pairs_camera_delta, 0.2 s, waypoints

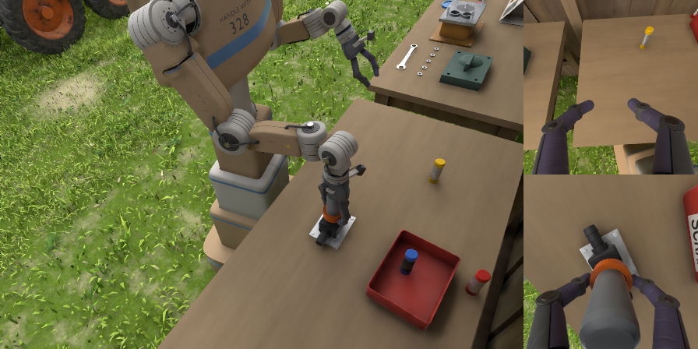R 196 101 941, 11 66 74, 42 64 -64, 51, tips 0 -34 145, 0 34 146. L 363 -321 1142, 59 76 29, -59 64 -49, 50, tips 0 33 146, 0 -33 146. Base. Camera 1711, -11 -66 -74

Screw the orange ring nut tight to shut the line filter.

R: position x=+0 y=-2 z=+1 rotation rx=+3.6 ry=+19.8 rz=+22.8 grip=-15 thumb thumb_x=+0 thumb_y=+26 thumb_z=-8 index index_x=+0 index_y=-41 index_z=-16 | L: position x=+0 y=+0 z=+0 grip=+1 thumb thumb_x=+0 thumb_y=+1 thumb_z=+0 index index_x=+0 index_y=+0 index_z=+0 | base forward=+0 left=+0 turn_left=+0.0
